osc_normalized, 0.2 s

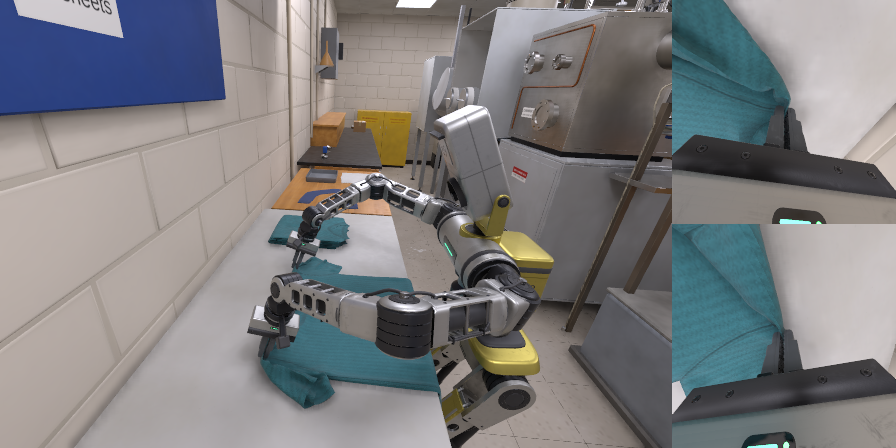R 583 -205 897, 31 0 -95, 95 0 31, 3. L 584 208 897, 31 0 -95, 94 13 31, 4. Base. Camera 392 761 1501, 4 -91 -41, -100 -6 4

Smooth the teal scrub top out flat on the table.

[0.000, 0.000, 0.000, 0.000, 0.000, 0.000, 1.00, 0.000, 0.000, 0.000, 0.000, 0.000, 0.000, 0.99, 0.145, 0.000, 0.001]
